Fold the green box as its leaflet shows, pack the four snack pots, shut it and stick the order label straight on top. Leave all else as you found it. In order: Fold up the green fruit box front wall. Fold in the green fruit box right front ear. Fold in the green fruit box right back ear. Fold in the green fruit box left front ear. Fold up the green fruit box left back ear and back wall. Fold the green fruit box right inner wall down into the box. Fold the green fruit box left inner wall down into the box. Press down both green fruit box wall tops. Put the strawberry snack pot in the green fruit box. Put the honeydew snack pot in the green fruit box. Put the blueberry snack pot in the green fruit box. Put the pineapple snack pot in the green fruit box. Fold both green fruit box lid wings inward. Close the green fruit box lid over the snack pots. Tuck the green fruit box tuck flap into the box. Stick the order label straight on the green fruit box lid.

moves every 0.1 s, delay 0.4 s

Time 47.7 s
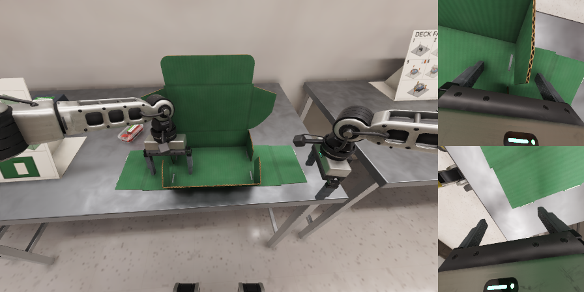C548 R573615318502600498513502599108e620535273 L463619327501596472400500497109e410546297 E500548

hold
hold
R499500502
hold
hold
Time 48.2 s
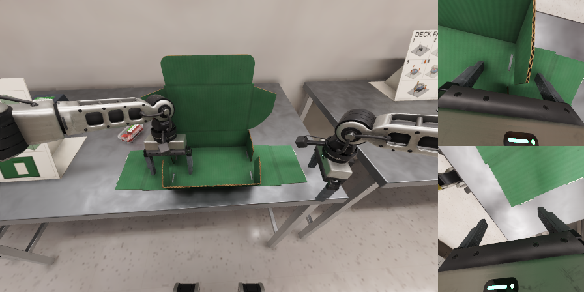C548 R574617317502600498516502599108e621535272 L463619327501596472400500497109e410546297 E500548

hold
R499503501
R498506501
R497510502
R495511502500499499500
R492509501
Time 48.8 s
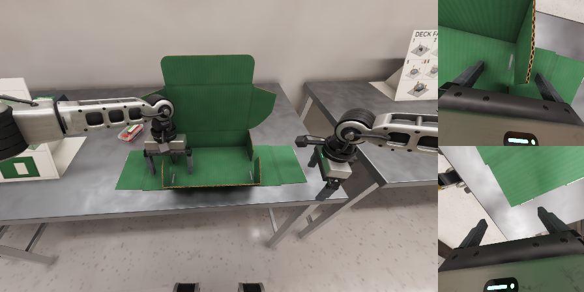C548 R574616318502600498516502599108e621535272 L463619327501596472400500497109e410546297 E500548

R490505501
R492502501
R494501501499500501500
R495498501497499501500e497496505
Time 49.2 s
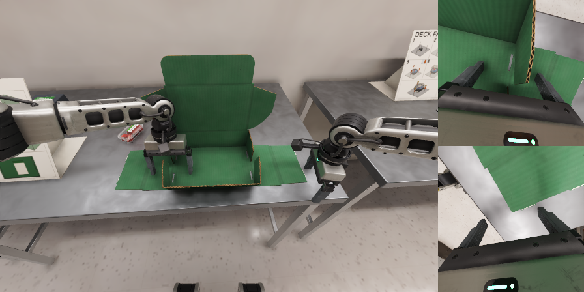C548 R572620318503600498515502599108e620537274 L463619327501596472400500497109e410546297 E500548

R496495501494499502500
R496492501490499503500
R496489501487498505500
R497488502486496506500
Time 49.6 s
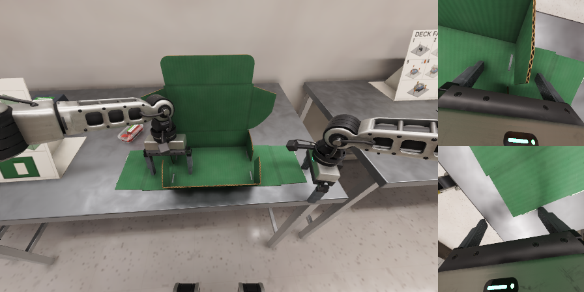C548 R570620318503600498516502599108e618537276 L463619327501596472400500497109e410546297 E500548

R498489503487494508500
R500492503492490509500
R502495503496487510500
R503496503499484511500
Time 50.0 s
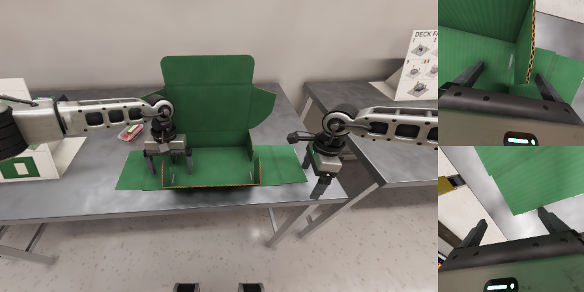C548 R570617318500599485516515598108e616536279 L463620327501596471400500497109e410546297 E500548

R504497503501483511500
R503498503503484512500
R501498503503486513500
R496496502504493514500
